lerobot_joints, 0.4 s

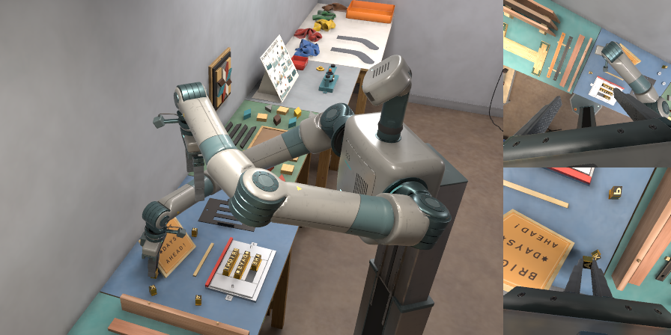R joints 50 26 -56 75 -134 89 60, 710 -239 85, 12 -5 -99, 40 92 0, 19. L joints 107 1 -80 79 105 -103 81, 570 -103 543, 0 0 -100, 0 -100 0, 128. Torso joints 934. Base. Camera 729 989 1359, -23 -79 -57, -96 26 3
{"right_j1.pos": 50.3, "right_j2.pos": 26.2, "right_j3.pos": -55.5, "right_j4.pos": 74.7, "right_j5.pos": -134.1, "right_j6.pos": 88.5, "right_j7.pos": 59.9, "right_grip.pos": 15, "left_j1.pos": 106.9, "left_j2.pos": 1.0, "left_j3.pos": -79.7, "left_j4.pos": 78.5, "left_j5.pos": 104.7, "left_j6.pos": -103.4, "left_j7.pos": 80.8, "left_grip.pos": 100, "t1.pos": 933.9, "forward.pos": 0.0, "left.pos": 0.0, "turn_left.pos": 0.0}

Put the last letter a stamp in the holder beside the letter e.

{"right_j1.pos": 42.6, "right_j2.pos": 38.3, "right_j3.pos": -60.8, "right_j4.pos": 104.9, "right_j5.pos": -130.4, "right_j6.pos": 89.9, "right_j7.pos": 46.2, "right_grip.pos": 0, "left_j1.pos": 106.9, "left_j2.pos": 1.0, "left_j3.pos": -79.7, "left_j4.pos": 78.4, "left_j5.pos": 104.7, "left_j6.pos": -103.4, "left_j7.pos": 80.7, "left_grip.pos": 100, "t1.pos": 933.7, "forward.pos": 0.0, "left.pos": -0.1, "turn_left.pos": 0.0}
